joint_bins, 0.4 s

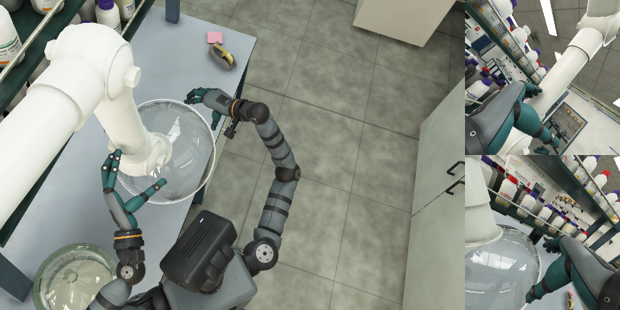R joints 104 48 -46 83 86 -84 11, 512 -195 1348, 32 24 -91, 83 40 40, 96, tips 15 -12 123, 21 106 124, 4 106 125, -13 107 122, -28 104 102. L joints 26 131 49 121 79 -41 157, 282 84 1592, 57 -81 17, -74 -59 -34, 96, tips 15 12 123, 21 -106 124, 4 -106 125, -13 -107 122, -28 -104 102. Torso joints 778. Camera -169 208 2473, 39 -33 -86, -46 -88 12

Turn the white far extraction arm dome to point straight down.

127 123 125 124 126 127 113 255 128 128 128 128 128 128 128 128 128 128 128 128 128 128 128 121 135 129 124 121 132 136 255 128 128 128 128 128 128 128 128 128 128 128 128 128 128 128 128
